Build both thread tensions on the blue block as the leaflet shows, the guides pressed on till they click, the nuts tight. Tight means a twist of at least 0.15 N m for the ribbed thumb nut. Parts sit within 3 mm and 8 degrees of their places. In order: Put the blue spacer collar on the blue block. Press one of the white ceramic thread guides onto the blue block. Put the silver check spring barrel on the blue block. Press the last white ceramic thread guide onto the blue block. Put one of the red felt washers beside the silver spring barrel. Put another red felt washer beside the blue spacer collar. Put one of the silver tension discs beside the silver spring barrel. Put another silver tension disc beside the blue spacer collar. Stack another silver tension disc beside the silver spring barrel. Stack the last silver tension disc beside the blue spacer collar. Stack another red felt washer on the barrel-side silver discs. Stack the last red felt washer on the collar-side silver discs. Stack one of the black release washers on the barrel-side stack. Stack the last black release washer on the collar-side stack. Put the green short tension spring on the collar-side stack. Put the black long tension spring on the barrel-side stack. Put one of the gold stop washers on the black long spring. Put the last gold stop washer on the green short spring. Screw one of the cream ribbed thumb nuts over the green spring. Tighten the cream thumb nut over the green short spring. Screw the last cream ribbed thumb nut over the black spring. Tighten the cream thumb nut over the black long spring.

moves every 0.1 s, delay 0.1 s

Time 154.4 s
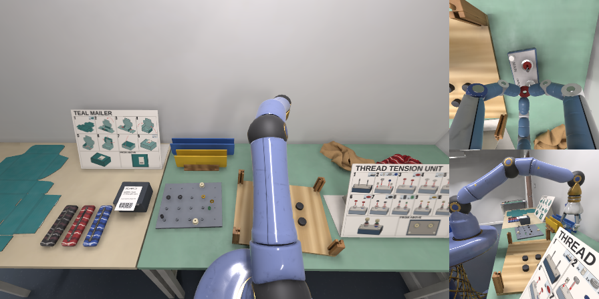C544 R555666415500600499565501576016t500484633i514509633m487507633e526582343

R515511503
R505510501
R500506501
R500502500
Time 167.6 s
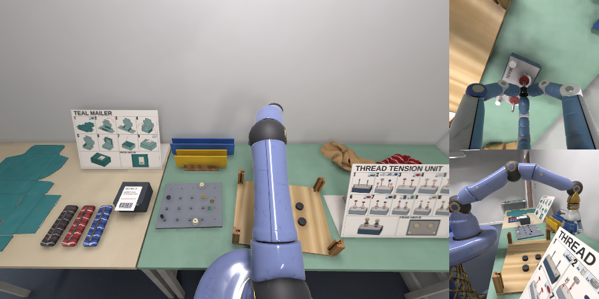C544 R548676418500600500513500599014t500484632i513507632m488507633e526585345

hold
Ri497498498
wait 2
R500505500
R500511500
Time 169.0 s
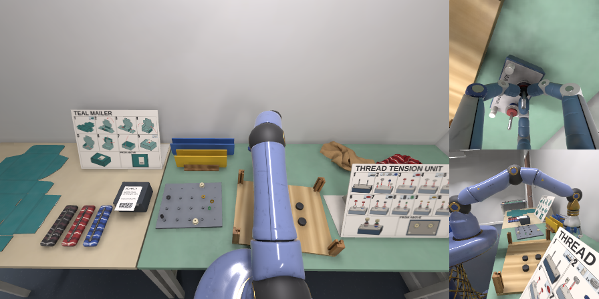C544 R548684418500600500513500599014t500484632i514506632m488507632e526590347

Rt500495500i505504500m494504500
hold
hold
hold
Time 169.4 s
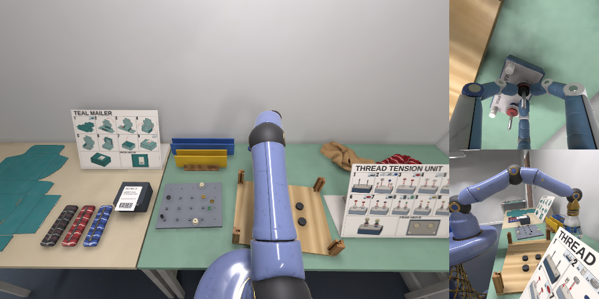C544 R548684418500600500513500599022t500480632i517509632m484509632e526590347

hold
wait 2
R500487500
R498474499
R488465494500501500500
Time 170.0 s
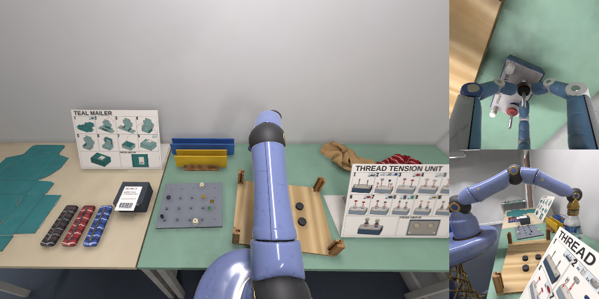C544 R548684418500600500513500599027t500479632i519510632m481511632e526589346

R475464490e481472486
R462471484500501500500e472471483
R454482481500502500500e470473481
R450491479
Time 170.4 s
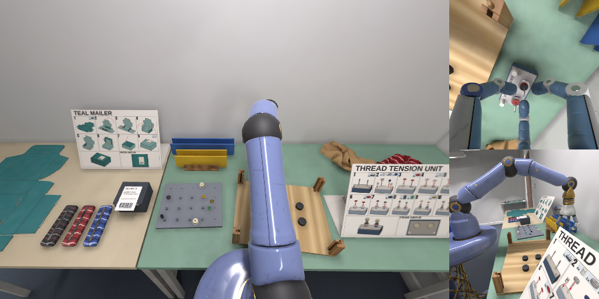C544 R538669414500600501514499599027t500479632i519510632m481511632e519577340

R449495479499502500500
R449498479
R449501479499501500500
R449503478499501500500
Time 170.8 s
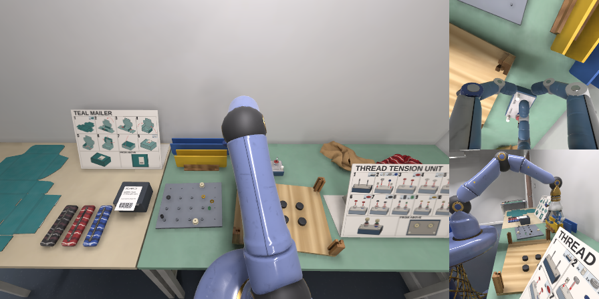C544 R517666405500600500517500599027t500479632i519510632m481511632e507568332

R449504478500502500500
R449505479
R449507479500501500500
R449508479499501500500
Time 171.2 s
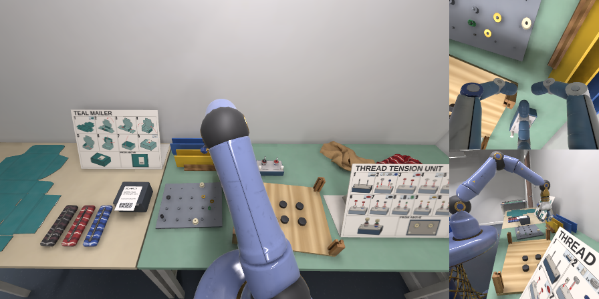C544 R498668397500600501519499598027t500479632i519510632m481511632e497565326

R450508479499502500500
R450509479
R450511480500501501500
R450512480500502501500e474508488
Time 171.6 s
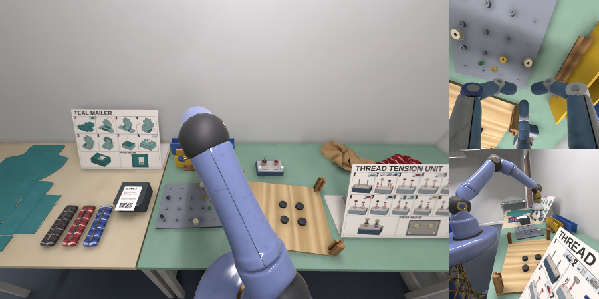C544 R474672387501600500521500598027t500479632i519510632m481511632e487565320

R450513480
R450514479500501500500
R452515480501501500500
R456516481501501500500
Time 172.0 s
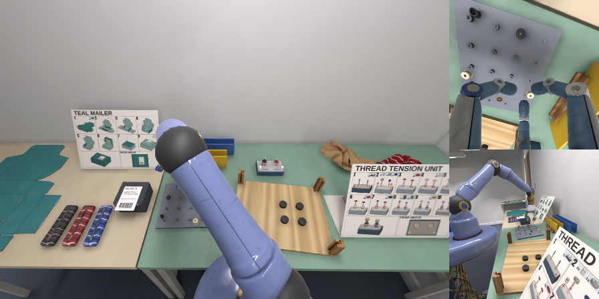C544 R453677379500600499523500597027t500479632i519510632m481511632e476570316

R461517484500502501500
R471516488
R482513493
R492507496
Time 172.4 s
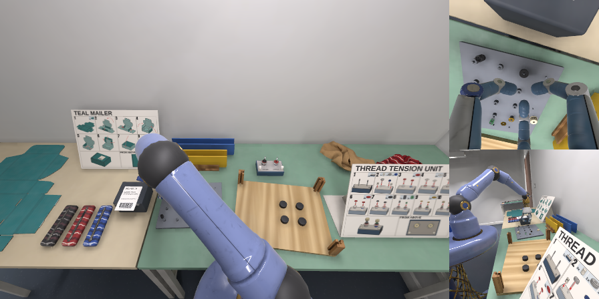C544 R438684373500600500526500597027t500479632i519510632m481511632e468576313

R498503499
hold
hold
hold
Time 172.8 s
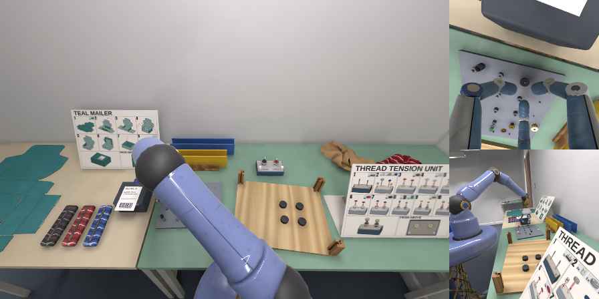C544 R435686371500600500526500597027t500479632i519510632m481511632e467578313

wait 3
R500508500
R501516500
R501518500
R500515500
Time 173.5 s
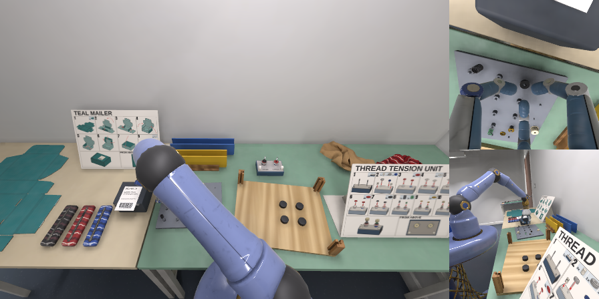C544 R434689371500600500526500597027t500479632i519510632m481511632e466579314

R500510500
R500507500
R500503500
hold
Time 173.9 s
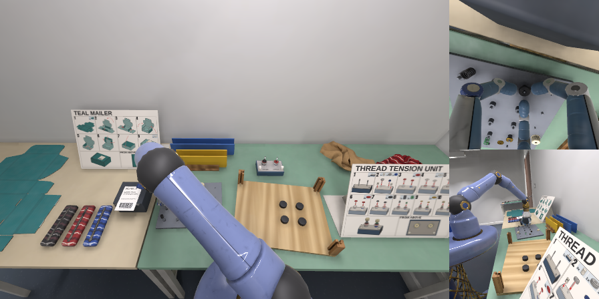C544 R435695371500600500526501597027t500479632i519510632m481511632e465582315

hold
Rt500505500i496498500m504498500
hold
Rt500505500i496498500m504498500
Rt500504500i496498500m504498500
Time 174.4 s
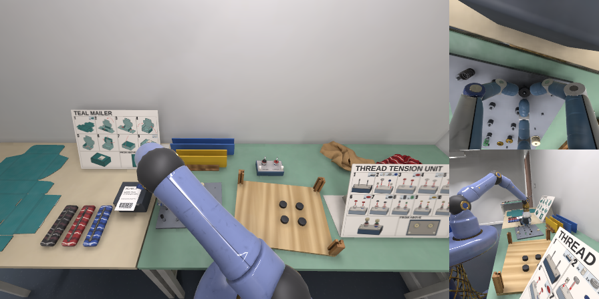C544 R435695371500600500526500597023t500481632i517509632m483510633e465582315

Rt500503500i496498500m504498500
Rt500504500i496498500m504497500
Rt500500499i499500499m501499499
Rt500502498i496498497m503498497
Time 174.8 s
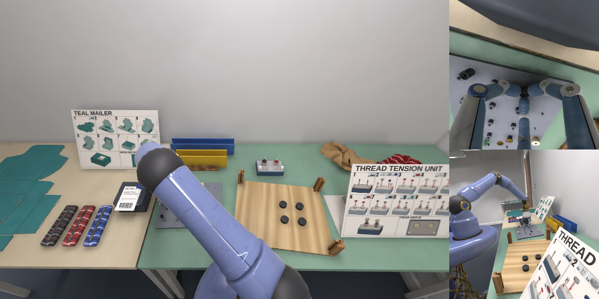C544 R435695371500600500526500597014t500486633i514508633m487508633e465582315

Ri495497496m505497496
Rt500503498m504498497
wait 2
R500496500
R501491500
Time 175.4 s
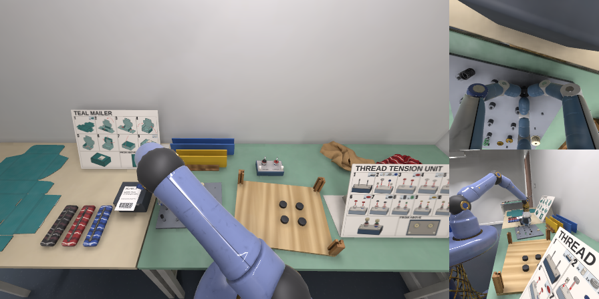C544 R435695371500600500526500597014t500485632i513507632m487507632e465582315

R502484501
R506479504
R519477513
R533478521
